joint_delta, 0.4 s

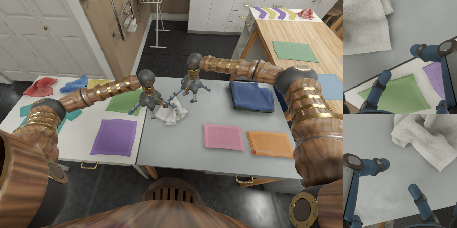R joints 26 78 -104 84 79 -75 39, 720 -63 918, -1 0 -100, 92 39 -1, 57, tips 0 -39 179, 146 0 158, 0 38 179, -146 0 158. L joints 51 62 -99 112 60 -93 77, 586 167 913, 0 1 -100, -97 -25 0, 58, tips 0 39 179, 146 0 158, 0 -39 179, -144 0 160. Torso joints 443. Base. Head 5 58. Camera 107 7 1673, 52 5 -85, 9 -100 0

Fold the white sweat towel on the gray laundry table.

R404482515386505510471501t500500500i500500500m500500500r500500500 L501500501501501500500501t500500500i500500500m500500500r497500497 T499 B500500500 E500500
